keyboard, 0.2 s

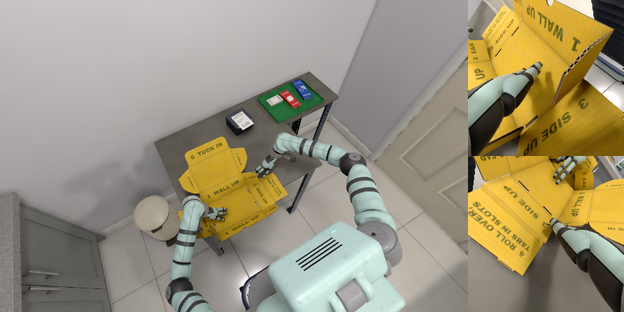R 105 1023 544, 13 99 5, -91 15 -38, 24, tips 46 87 62, 22 118 84, 4 129 85. L -186 1033 297, -30 94 -16, -81 -34 -47, 26, tips 47 -87 62, 23 -121 81, 4 -132 81. Base. Camera 1852, -6 85 53, 100 7 0

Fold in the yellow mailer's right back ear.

R> a2 r13 s25 q1 z2 index 0 2 -2 L> x3 middle 0 1 1
